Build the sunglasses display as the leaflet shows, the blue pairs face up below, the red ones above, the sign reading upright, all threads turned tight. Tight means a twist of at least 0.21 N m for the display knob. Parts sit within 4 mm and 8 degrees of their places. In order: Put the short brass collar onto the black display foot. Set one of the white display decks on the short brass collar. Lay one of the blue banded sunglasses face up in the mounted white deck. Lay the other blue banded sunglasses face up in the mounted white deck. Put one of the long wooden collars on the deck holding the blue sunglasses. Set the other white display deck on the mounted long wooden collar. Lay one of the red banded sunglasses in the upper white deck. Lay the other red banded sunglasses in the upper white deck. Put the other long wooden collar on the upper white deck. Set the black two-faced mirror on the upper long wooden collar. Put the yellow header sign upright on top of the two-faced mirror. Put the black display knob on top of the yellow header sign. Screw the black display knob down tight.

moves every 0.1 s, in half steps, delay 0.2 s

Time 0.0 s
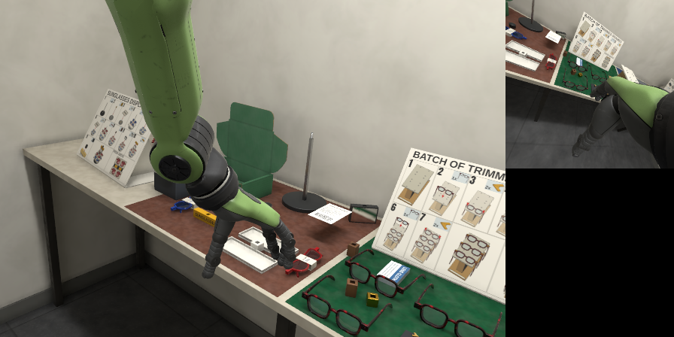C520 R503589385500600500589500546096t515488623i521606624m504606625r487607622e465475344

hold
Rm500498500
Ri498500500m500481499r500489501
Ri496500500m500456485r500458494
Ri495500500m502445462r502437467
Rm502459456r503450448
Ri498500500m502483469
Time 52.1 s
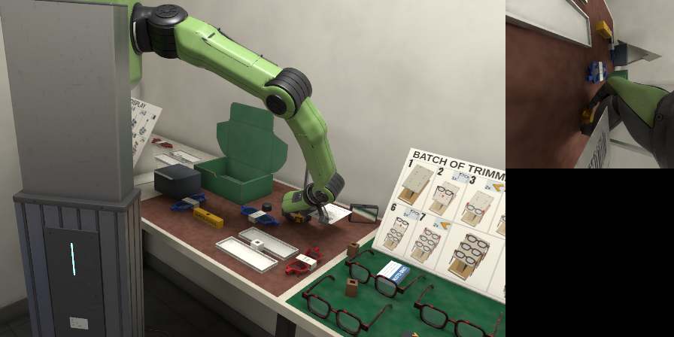C520 R545642534528575560406509534017t515524624i515569625m506543574r490540566e523540484

Rt500503500i500496500
Rt500503500i500496500
Rt500503500i500496500
Rt500501500i499500500
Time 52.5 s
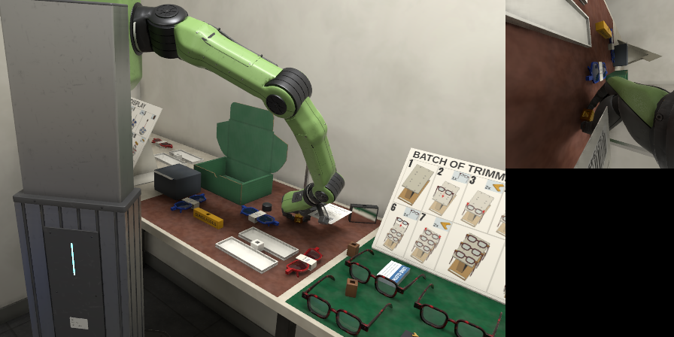C520 R545642534528575560406509534012t515527624i516565625m506543574r490540566e523540484

Rt500506499i500493498m500500499r500500499
Rt501513496i502486495m500500497r500500497
Rt501519494i503480493
Rm500500497r500500497
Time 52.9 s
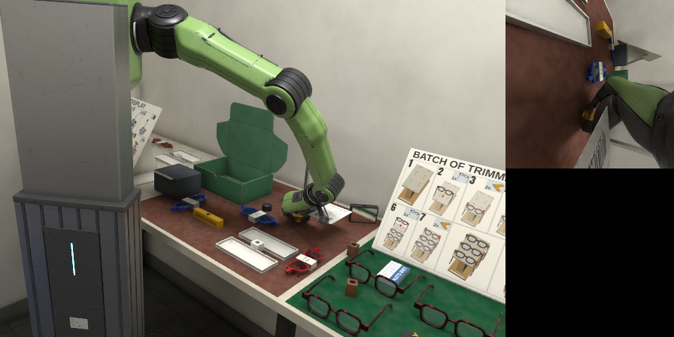C520 R545642534528575560406509534010t515528624i515564625m506543574r490540566e523540484

Rm500500497r500500497
Rm500500497
Rm500500497r500500497
hold
Rm500500497r500501497
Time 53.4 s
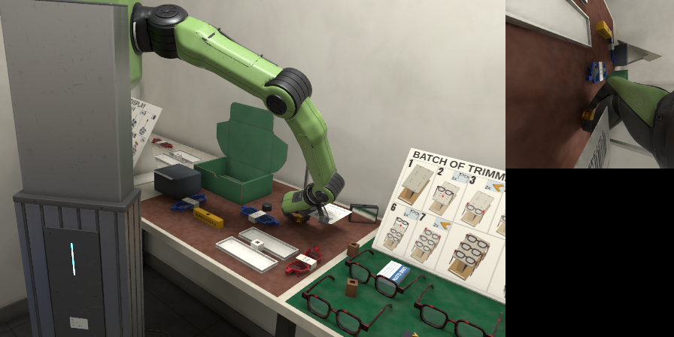C520 R545642534528575560406508534009t515529624i515563625m506544569r490541561e523540484

R490490500499494504500
R477470501503484514500m500500497r500501498
R475448505504476522500
R487430505506472526500m500501498r500501498
R508432503507478522500
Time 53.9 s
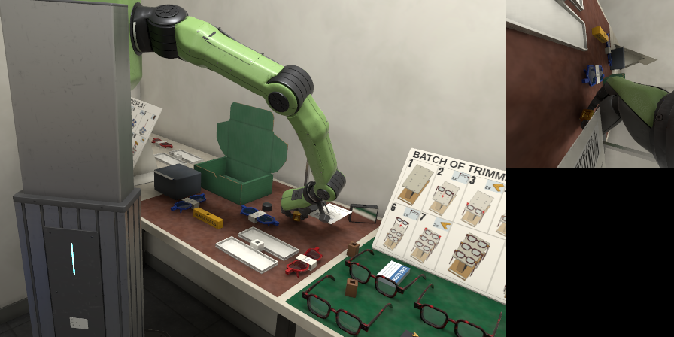C520 R543639534521575562404504528009t515529624i515563625m506544565r490542558e524538485

R529450496505492513500
R529470493505500506500
R515486496503502502500
hold
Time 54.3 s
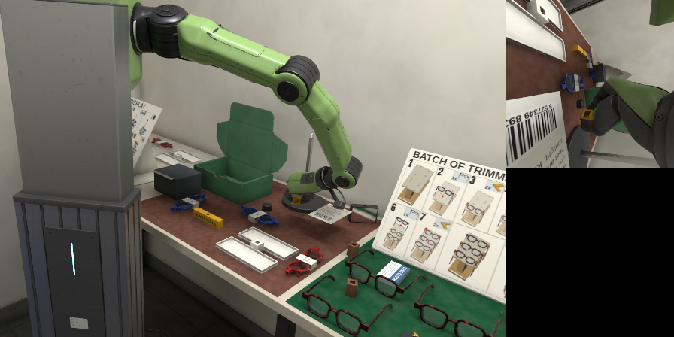C520 R543626535500575567402488514009t515529624i515563625m506545563r490543556e528534491

hold
hold
R500496500
R500482500e500482500
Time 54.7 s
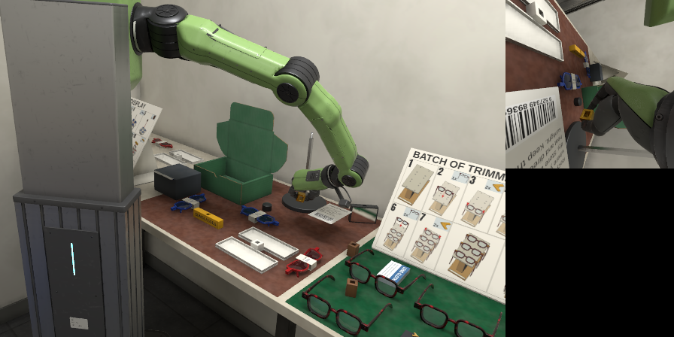C520 R545625534500574568402486515009t515529624i515563625m506545563r490543556e527534491

R498468499e500468500
R497460501e500460500
R497464501e500464500
R498478499e500478500
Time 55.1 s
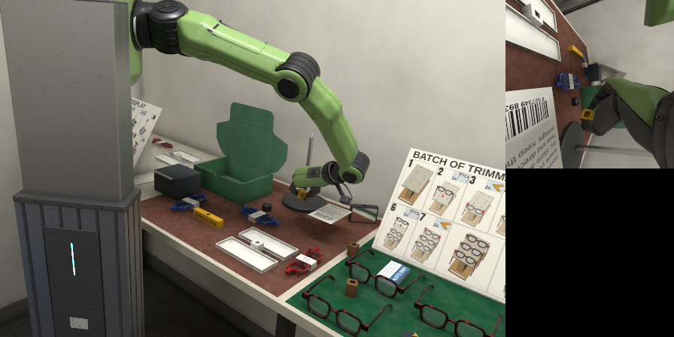C520 R545621534500574568402486515009t515529624i515563625m506545563r490543556e527531491

hold
hold
hold
hold
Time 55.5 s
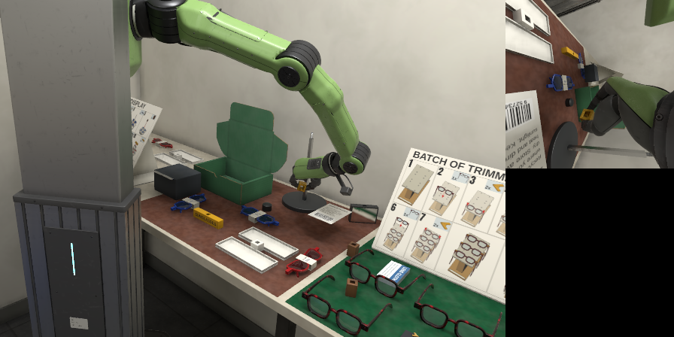C520 R545616534500574568402487515009t515529624i515563625m506545563r490543556e527526491

hold
B500500494
B500500480
R501500498 B500500462
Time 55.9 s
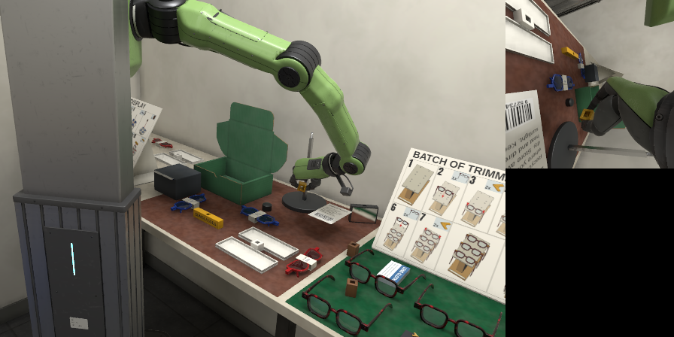C520 R545616534500574568402487515009t515529624i515563625m506545563r490543556e527526491

R501500496 B500500448
B500500441
R499500497 B500500441
B500500449
